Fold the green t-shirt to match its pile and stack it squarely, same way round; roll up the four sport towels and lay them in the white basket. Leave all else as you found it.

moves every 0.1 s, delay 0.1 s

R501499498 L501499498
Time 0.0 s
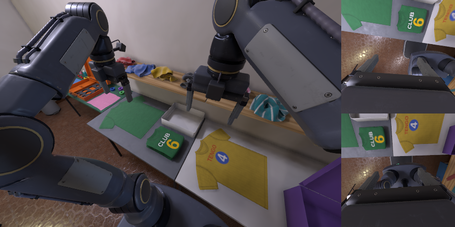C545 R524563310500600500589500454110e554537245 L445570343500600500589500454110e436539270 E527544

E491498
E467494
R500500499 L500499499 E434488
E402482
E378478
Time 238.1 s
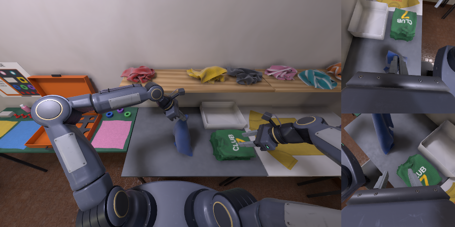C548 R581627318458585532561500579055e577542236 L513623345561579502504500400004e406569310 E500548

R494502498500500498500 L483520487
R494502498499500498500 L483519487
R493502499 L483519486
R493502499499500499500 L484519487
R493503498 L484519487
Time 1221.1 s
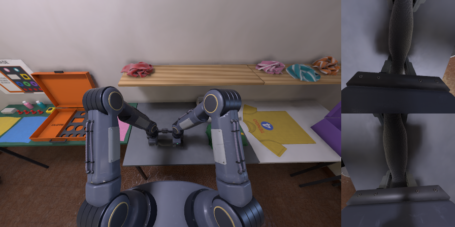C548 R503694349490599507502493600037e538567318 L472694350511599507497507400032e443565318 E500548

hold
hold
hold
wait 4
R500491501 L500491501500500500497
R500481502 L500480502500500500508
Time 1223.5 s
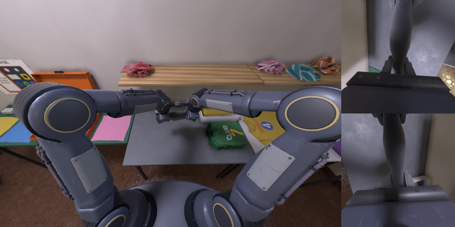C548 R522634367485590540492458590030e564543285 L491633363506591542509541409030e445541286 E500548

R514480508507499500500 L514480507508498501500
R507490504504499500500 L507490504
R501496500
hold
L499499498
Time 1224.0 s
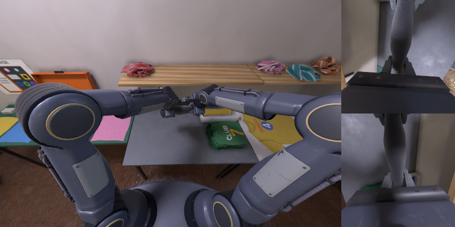C548 R527627370483586548490450586030e568541279 L496627366504586550510550414030e449539283 E500548

hold
hold
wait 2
L499500498
hold
hold
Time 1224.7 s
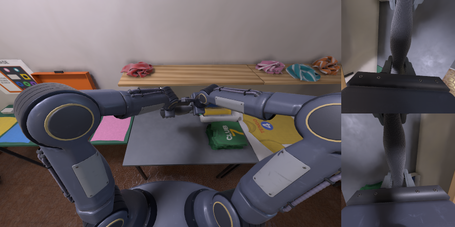C548 R527627370484586548490450586030e568541279 L496627366504586550510550414030e449539283 E500548

hold
B501497500
B503490498
B506479496
B510468494
B513457492
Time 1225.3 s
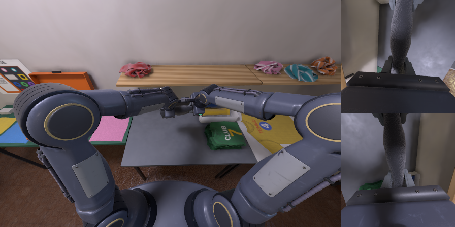C548 R527627370484586548490450586030e572541280 L496627366505586550510550414030e453539284 E500548

B515449490
B516443489
B518439488
B519437488
B518438488
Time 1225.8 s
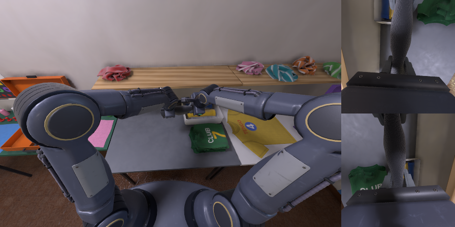C548 R527627370484586548490450586030e569541279 L496627366504586550510550414030e449539283 E500548

B517441488
B517443489
B515450490
B513457492
B510466493
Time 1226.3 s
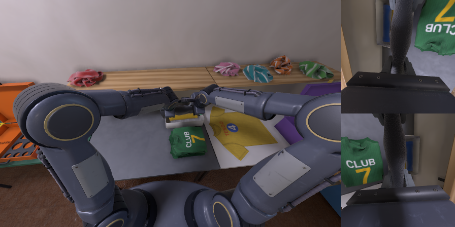C548 R526627369483586548490450586030e570541279 L495627366504586550510550414030e451539283 E500548

R498499499 L498499499 B507478496
B503489498
hold
hold
hold
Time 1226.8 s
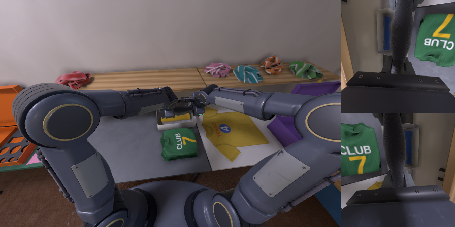C548 R526627370483586548490450586030e568541279 L495627366504586550510550414030e449539282 E500548

hold
hold
R499499499 L499499499
R499500499
R499504499e500505501 L499504499e500505500
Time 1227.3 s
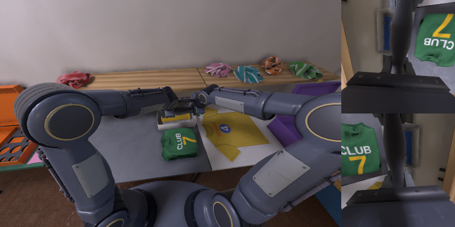C548 R526627370484586548490450586030e568541279 L496627366504586550510550414030e449539283 E500548

R500510498e500512500 L499511499e500512501
R500517499e500518500 L500518499e500518501
R499522499e499521502 L500522499e501521501
R499526499e499522503 L499526499e502522502
R500523499e500521502 L499523499e501521501
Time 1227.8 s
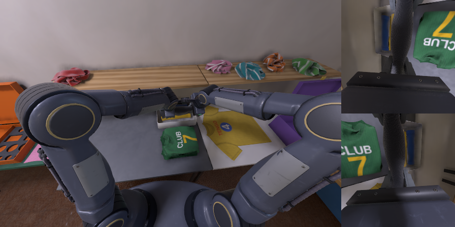C548 R526628370484586548490450586030e568543280 L496628366504586550510550414030e450541283 E500548

R500518499e500520501 L500518499e500520500
R499518499e500520500 L500517499e500520500
R499519499e500521501 L500519499e500521500
R500520499e500521501 L499520499e500521501
R500519499e500521500 L499520499e500521500
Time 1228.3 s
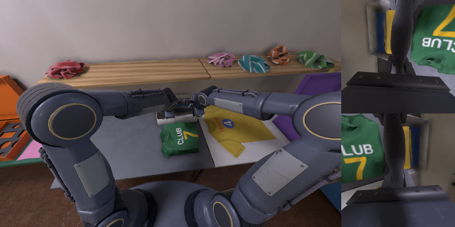C548 R526628370484586548490450586030e568542280 L496628366504586550510550414030e450540283 E500548

R500520499e500521500 L500520499e500521500
R500517499e500520500 L500517499e499521500
R500513499e501520498 L499513499e497520499
R499504499
hold
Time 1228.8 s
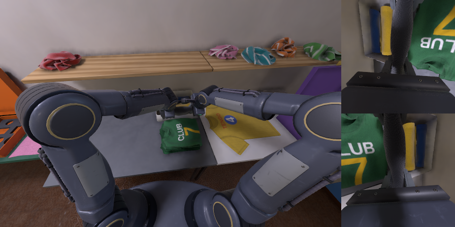C548 R526627370483586548490450586030e568541279 L495627366504586550510550414030e449539283 E500548

hold
hold
L500501499
hold
hold
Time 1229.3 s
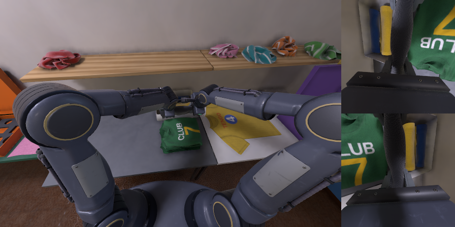C548 R526627370484586548490450586030e568541279 L496627366504586550510550414030e449539283 E500548

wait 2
R500500500 L499499500
R500501505501500500500 L500501504501500500500
R500502510502500500500 L500503510502500500500
R500504516503500500500 L500504517503500500500
R500505521503500500500 L500505521503500500500
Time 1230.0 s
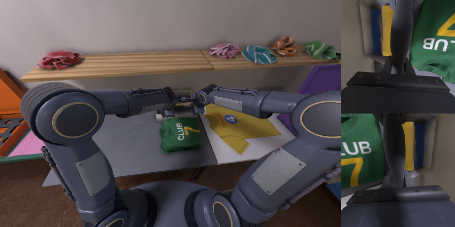C548 R527628374484585550490448585030e568542282 L496628371504585552510552415030e451540285 E500548

R499507523 L499508522502500500500
R498508522 L498509522
R496509521499500500500 L497509522499500500500
R496510521498500500500 L497510521498500500500
R497511520497500500500 L497512519497500499500
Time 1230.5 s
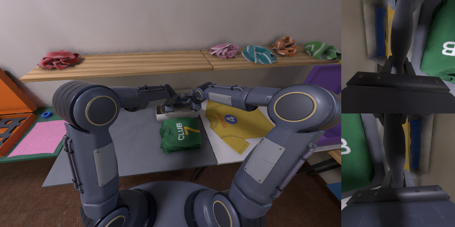C548 R526633386483585549490449585030e565547294 L495633383504585552510551415030e454546295 E500548

R498513518497500499500 L497513518496500499500
R497515516496501499500 L497514516495501499500
R498517513494501499500 L497517514494500499500
R498519511492500499500 L498519511493500499500
R498521510492500499500 L499521509492500499500
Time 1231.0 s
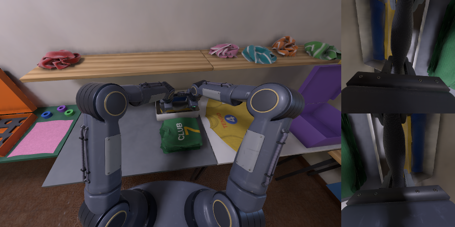C548 R525642395485590540490458590030e562556306 L494642392506590542511542410030e454554307 E500548

R498521507491500499500 L499522507491500499500
R499522504490500499500 L499523504490500499500
R500519501491500499500 L499519501492500498500
R500513499494500499500 L499513500494500499500
R499506499 L500506499
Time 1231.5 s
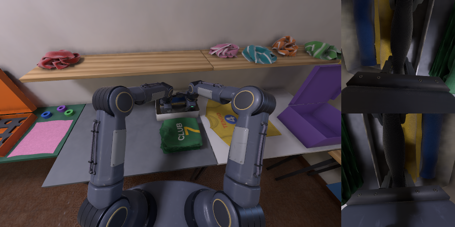C548 R524652397486596526489473596030e560564315 L493652394507595529511528405030e453562315 E500548

R500502499499500500500 L500501499499500500500
hold
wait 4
L500499500
hold
hold
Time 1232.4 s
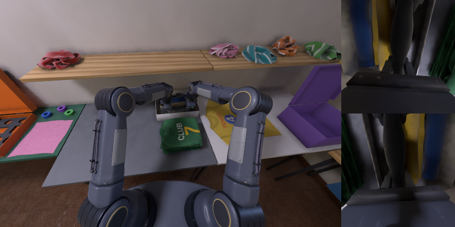C548 R524654397487596524489474596030e560566316 L494653394507596527511526404030e453564317 E500548

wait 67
R499501500 L499502499499500500500
R499504500499500500500 L499505499
R499507501497500499500 L499507501498500499500
R500508502497500499500 L499508502497500499500
R499508503497500499500 L499508503497500500500
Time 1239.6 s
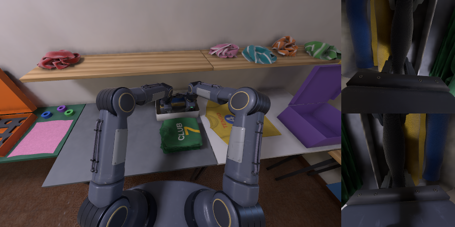C548 R524656398487597522489477597030e558568319 L493656395508597524511523403030e453567319 E500548

R499507504497500500500 L499508503497501500500
R499507506497500500500 L499507505497501499500
R499505507497500500500 L498505507497500499500
R498503508 L498503508
R498501509 L498501509
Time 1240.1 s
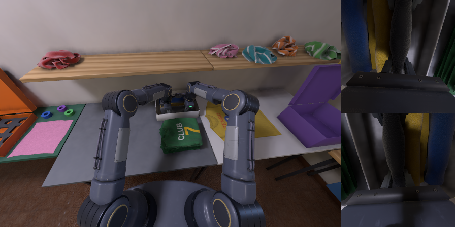C548 R524660401487598517489482598030e557573322 L493660397509598519511518402030e453571322 E500548

R499500509 L499500510
R499500509 L499500510
R499500508 L498500508
R499500506 L498499505
L499499502
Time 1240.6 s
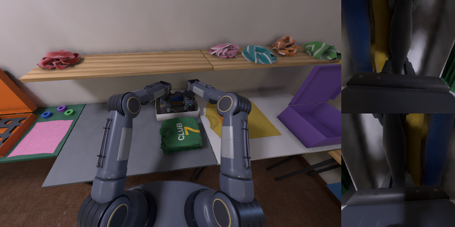C548 R523660406487598516489483598030e554579326 L492660403509598519511518402030e454577325 E500548

hold
hold
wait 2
R499500502500500499500 L499500502
R499500505 L499500505499500500500
R499501506499500500500 L499501506
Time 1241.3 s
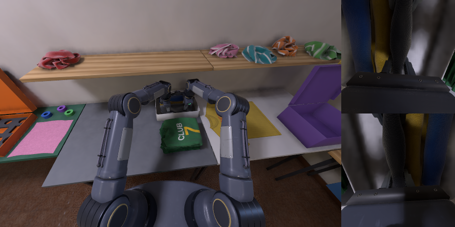C548 R523660408488598516489483598030e553580327 L492660404509598519511518402030e454578326 E500548

R499502505499500500500 L499501505499499501500
R500504502498500499500 L500503502498499501500
R500505498498500499500 L500505498498500500500
R500506495498500500500 L500506495498500499500
R501505493498500500500 L501505493498500499500
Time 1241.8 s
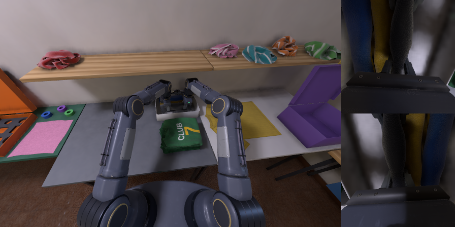C548 R523661410489598513488485598030e551584329 L492662406508598516512515402030e456582328 E500548

R501505493 L501504493498500500500
R501504494 L501503494
R501503495499500499500
L500502497
hold
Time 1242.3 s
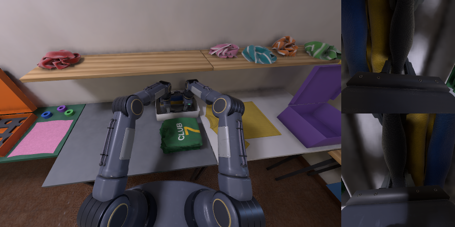C548 R523663407489599512488487598030e552583328 L492663404509599514512513402030e455581328 E500548

hold
R500501497499500500503 L500502497499501500503
R500501497499500500507 L500501496499501500507
R500501496 L500501495
R501501495499500501512 L501501495499500500511
R501501495 L501500495
